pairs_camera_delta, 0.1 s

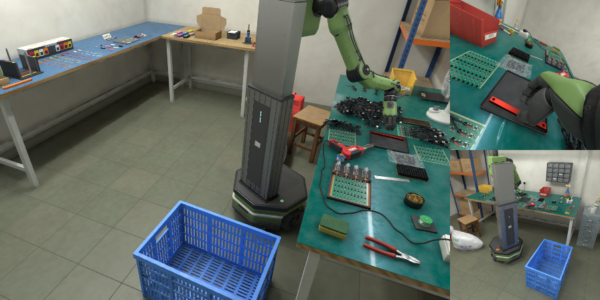R 907 -125 1682, 13 88 46, -43 47 -78, 21, tips 15 29 124, 24 65 125, 6 65 125, -10 40 66. Base. Camera 1594, 4 -84 -54

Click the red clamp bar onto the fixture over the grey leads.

position x=-1 y=+5 z=+1 rotation rx=+0.1 ry=+0.1 rz=+0.3 grip=+1 thumb thumb_x=+0 thumb_y=+0 thumb_z=+0 middle middle_x=+0 middle_y=+0 middle_z=+0 ring ring_x=+0 ring_y=+0 ring_z=-1 | base forward=+0 left=+0 turn_left=+0.0
